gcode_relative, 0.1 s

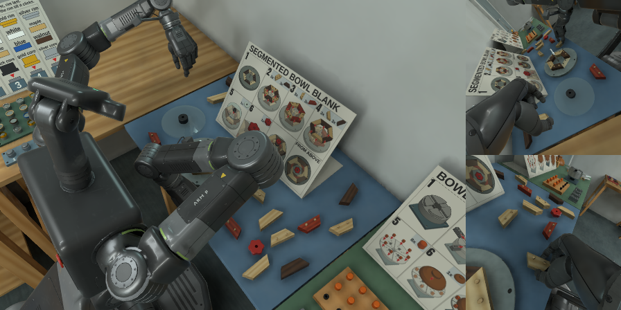R 294 -47 18, 28 12 -95, 14 -99 -9, 10, tips 15 29 124, 16 64 125, 6 44 69, -10 40 62, -21 39 55. L 486 344 164, 0 0 -100, 1 100 0, 22, tips 15 -21 124, 15 -72 125, 6 -44 74, -10 -40 66, -21 -39 60. Base. Camera 59 -531 931, 36 50 -79, 80 -59 -1

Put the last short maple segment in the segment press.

T1 G91 G1 X0.0 Y0.0 Z0.0 A0.0 B0.0 C0.0 S0.0
T1 M100 (index) -1.0 0.1 0.1
T1 M100 (middle) 0.0 0.1 -1.9
T1 M100 (ring) 0.1 -0.1 -1.8
T1 M100 (little) -0.4 0.0 -1.6
T2 G91 G1 X0.0 Y0.0 Z0.0 A0.0 B0.0 C0.0 S21.5
